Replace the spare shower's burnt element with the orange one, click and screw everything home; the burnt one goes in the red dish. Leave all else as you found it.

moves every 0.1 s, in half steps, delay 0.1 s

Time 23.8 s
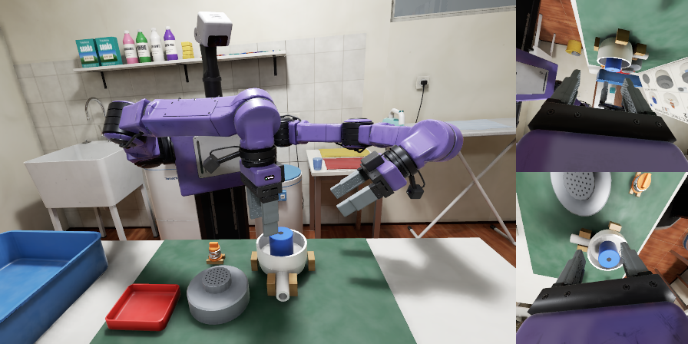C519 R499569370500600500472500596065e423519406 L537567380418557509490501401075e575546458

R545508529500568500500 L430542483
R525506517 L429540484
L434534485
L441524485
L447516487
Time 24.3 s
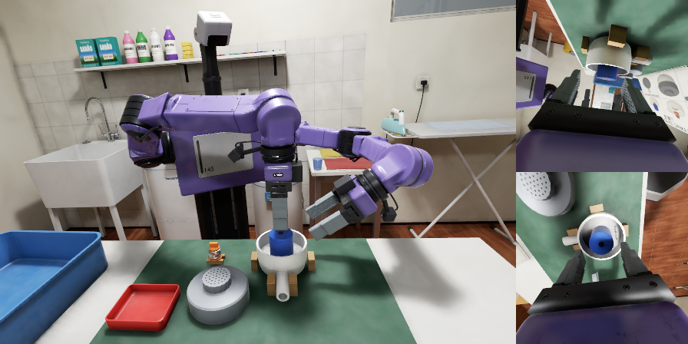C519 R507570374500600500510500600065e431517410 L522576376418557508490500400075e572552455

R500500500500500500500 L453516489
L463516492
R500500500 L479516494
L491516498
L497518500
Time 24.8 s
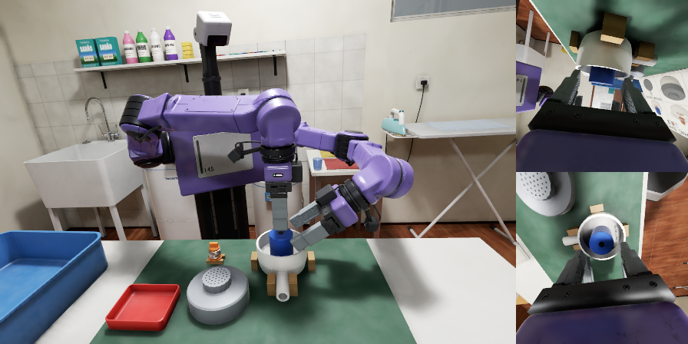C519 R507571374500600500510500600065e431517410 L513580374418557508490500400075e569555452

L500516500
hold
hold
hold
hold
hold
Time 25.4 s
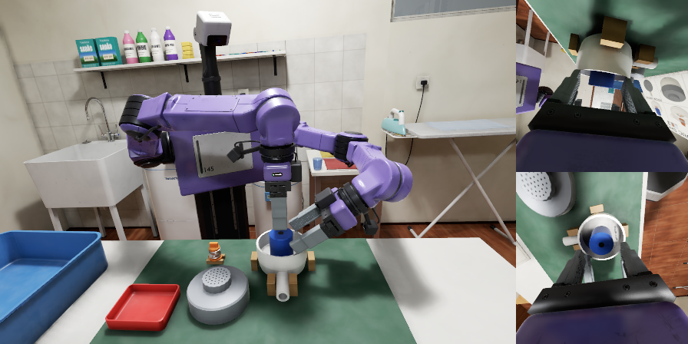C519 R507570374500600500510500600065e431517410 L513581374418557508490500400075e569556452

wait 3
R500522497
R500542497
R500554497
R501552496
R500542497
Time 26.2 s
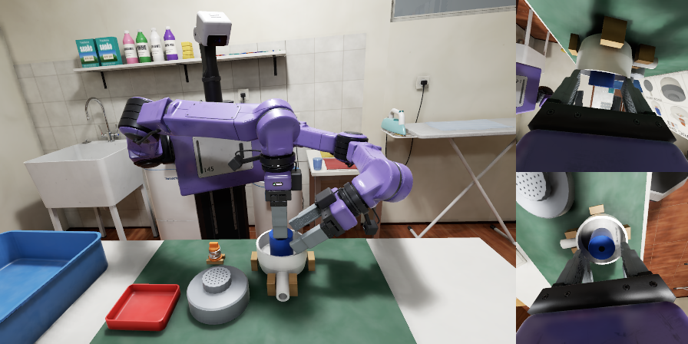C519 R507576374500600500510500600065e431519409 L513581374418556508490500400075e569556452

R501532498
hold
R501508498
hold
R500502500500500500460
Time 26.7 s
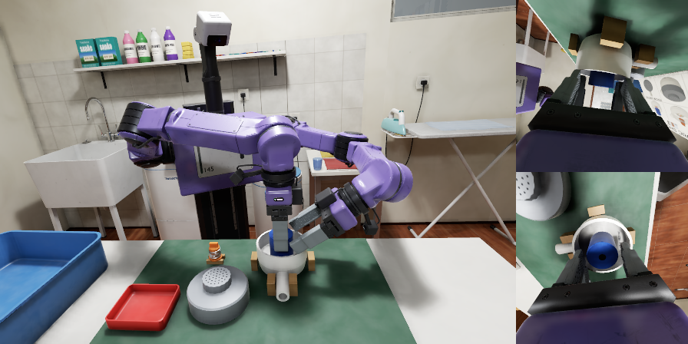C519 R507582374500600500510500600065e431521408 L513581374418556508490500400075e569556452

R500502500500500500460
R498500499500500500460
R500500497500500500490
R500500497500500500490
R500494497500500500490
R500488497
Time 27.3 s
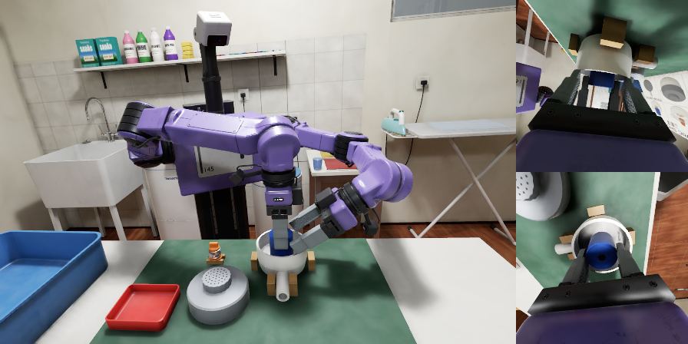C519 R507583374500600500510500600051e431521408 L513581374418556508490500400075e569556452

R501486498
R501486498
hold
hold
hold
